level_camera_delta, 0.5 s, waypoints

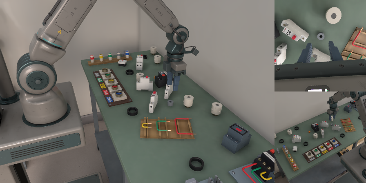R 150 478 837, 0 100 0, 35 0 -93, 42. Base. Camera 1378, 0 52 85, 100 0 0

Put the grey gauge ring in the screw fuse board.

R498579497500499500500
